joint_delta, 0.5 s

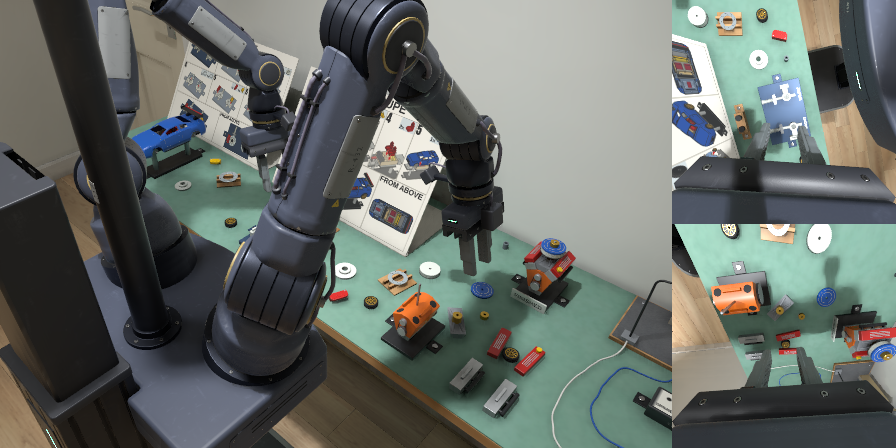R joints -27 25 -38 111 -27 47 102, 409 -318 165, -1 -26 -97, 100 -3 0, 35. L joints -28 21 -16 121 -2 44 87, 347 107 165, -7 -20 -98, -95 31 0, 39. Torso joints 536. Base. Camera -288 -620 807, 59 53 -62, 67 -74 1

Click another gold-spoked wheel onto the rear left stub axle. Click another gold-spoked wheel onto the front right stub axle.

R499501500500500501501500 L502500500500501500498500 B500415501
